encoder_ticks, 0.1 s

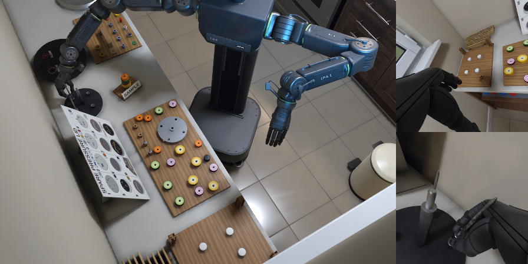R joints 56 82 -86 61 131 -26 -16, 472 -627 57, 13 26 -96, 90 -43 0, 7, tips 13 27 104, 20 47 105, 5 47 105, -9 36 47, -18 35 43. L joints 138 70 -125 123 79 -67 54, 482 277 316, 0 0 -100, -100 0 0, 81, tips 13 10 103, 18 -89 104, 3 -90 105, -11 -90 102, -24 -88 86. Torso joints 737. Base. Camera 1185 221 1515, -45 -14 -88, -34 94 2
2681,2981,1067,2743,3540,1756,1868,7,13,27,104,20,47,105,5,47,105,-9,36,47,-18,35,43,3617,2840,621,3445,2948,1286,2665,81,13,10,103,18,-89,104,3,-90,105,-11,-90,102,-24,-88,86,737,0,0,2048

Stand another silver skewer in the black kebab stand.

2666,2971,1071,2731,3561,1763,1848,0,14,36,101,19,41,103,5,43,104,-9,36,47,-18,35,43,3617,2840,621,3445,2948,1286,2665,81,13,10,103,18,-89,104,3,-90,105,-11,-90,102,-24,-88,86,737,0,0,2048
